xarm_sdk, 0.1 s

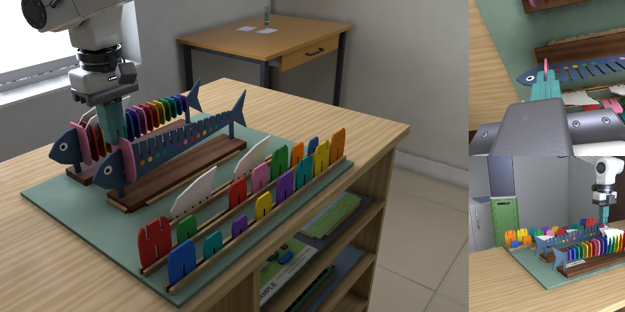R 726 476 936, 0 -1 -100, 37 -93 1, 3. Camera 25 604 1259, 78 -40 -48, -47 -88 -2
arm.set_servo_cartesian([726.0, 475.6, 935.9, 179.5, -0.1, 21.9])
arm.set_gripper_position(26)

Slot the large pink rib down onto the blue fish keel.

arm.set_servo_cartesian([725.8, 474.8, 921.5, 179.5, -0.2, 21.9])
arm.set_gripper_position(0)
